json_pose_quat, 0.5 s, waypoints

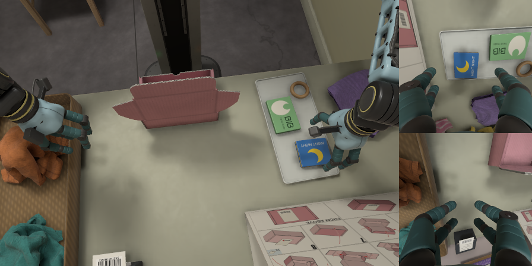R 481 -242 948, 17 26 -95, -4 97 25, 31, tips 18 -23 131, 19 24 131, -19 23 131, -19 -23 132. L 547 349 896, 0 0 -100, -100 0 0, 102, tips 19 59 131, 19 -60 131, -19 -59 131, -19 59 131. Base. Camera 694 28 1507, -33 2 -94, 12 99 -2
{"right": {"position": [0.481, -0.242, 0.948], "rotation": [0.086, -0.009, 0.988, 0.129], "gripper": 0.031, "thumb": [0.018, -0.023, 0.131], "index": [0.019, 0.024, 0.131], "middle": [-0.019, 0.023, 0.131], "ring": [-0.019, -0.023, 0.132]}, "left": {"position": [0.547, 0.349, 0.896], "rotation": [0.001, 0.707, -0.707, -0.002], "gripper": 0.102, "thumb": [0.019, 0.059, 0.131], "index": [0.019, -0.060, 0.131], "middle": [-0.019, -0.059, 0.131], "ring": [-0.019, 0.059, 0.131]}, "base": [0.000, 0.000, 0.000]}

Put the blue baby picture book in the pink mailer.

{"right": {"position": [0.482, -0.242, 0.948], "thumb": [0.018, -0.023, 0.132], "index": [0.019, 0.023, 0.131], "middle": [-0.019, 0.024, 0.131]}, "left": {"position": [0.544, 0.352, 0.832], "rotation": [0.000, 0.704, -0.710, 0.002], "gripper": 0.072, "thumb": [0.019, 0.043, 0.133], "index": [0.019, -0.035, 0.133], "middle": [-0.019, -0.035, 0.133], "ring": [-0.019, 0.036, 0.133]}}
